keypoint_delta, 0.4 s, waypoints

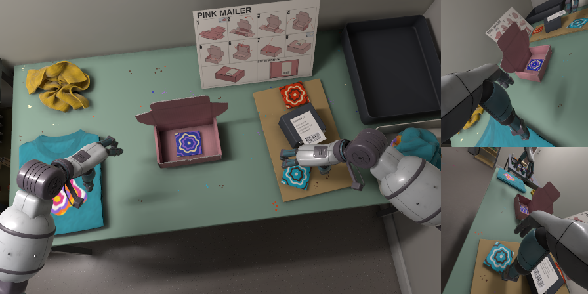R 265 1196 307, -1 100 1, -98 -1 22, 103, tips 21 -4 153, 30 120 155, 6 120 154. L -362 1153 292, 0 100 -1, -53 0 -85, 119, tips 22 14 152, 30 -130 153, 5 -130 155. Base. Camera 2106, 0 95 30, 100 0 0

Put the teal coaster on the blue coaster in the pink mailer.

R496602498502501490498500510t500499501i500501500m500500500 Lt500500500i500501500m500500500 B500500500
